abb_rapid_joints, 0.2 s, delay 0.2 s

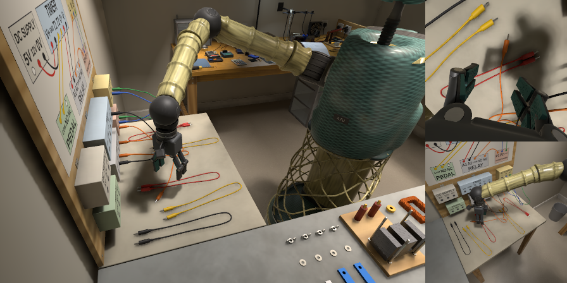R joints 119 40 49 89 -67 -71 15, 836 -292 77, 1 -1 -100, 38 -93 1, 77. Torso joints 573. Base. Camera 1171 256 676, -56 -57 -61, -73 69 3
MoveAbsJ [118.9,40.2,49.5,88.6,-67.2,-71.0,14.7], vmax, fine, tool0;
g_MoveTo 77.5;
Set_torso [572.6];
Set_base [0.0,0.0,0.0];

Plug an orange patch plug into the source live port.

MoveAbsJ [117.5,40.5,49.9,88.7,-68.2,-70.3,11.1], vmax, fine, tool0;
